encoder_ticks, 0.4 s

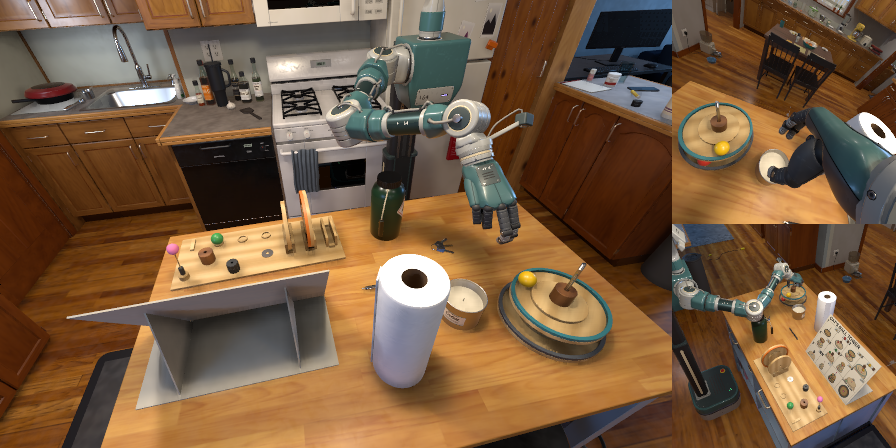R joints 76 35 -62 78 54 -70 51, 719 -130 255, 6 24 -97, 99 -15 3, 54, tips 15 12 125, 24 81 126, 6 81 125, -10 41 66, -21 39 60. Torso joints 816. Base. Camera 1122 -534 667, -76 14 -64, 21 98 -4
2911,2448,1342,2937,2666,1247,2632,54,15,12,125,24,81,126,6,81,125,-10,41,66,-21,39,60,816,0,0,2048

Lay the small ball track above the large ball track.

2900,2612,1402,2995,2930,1234,2243,54,15,12,125,24,81,126,6,82,125,-10,40,66,-21,39,60,816,0,0,2048
